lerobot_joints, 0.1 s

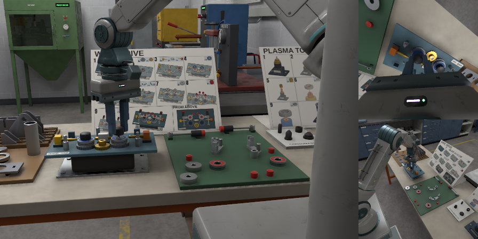R joints -19 44 22 85 -19 55 -166, 548 323 108, 0 0 -100, -54 84 0, 24. Torso joints 541. Base. Camera -304 320 358, 95 -17 -27, -17 -98 -1
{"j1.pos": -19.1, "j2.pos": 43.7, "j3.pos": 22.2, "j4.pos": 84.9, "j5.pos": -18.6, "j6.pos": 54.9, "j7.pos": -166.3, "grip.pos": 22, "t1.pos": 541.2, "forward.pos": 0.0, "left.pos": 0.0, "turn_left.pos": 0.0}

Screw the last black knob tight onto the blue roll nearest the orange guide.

{"j1.pos": -17.8, "j2.pos": 44.4, "j3.pos": 24.2, "j4.pos": 85.1, "j5.pos": -20.5, "j6.pos": 54.8, "j7.pos": -164.9, "grip.pos": 14, "t1.pos": 540.6, "forward.pos": 0.0, "left.pos": 0.0, "turn_left.pos": 0.0}
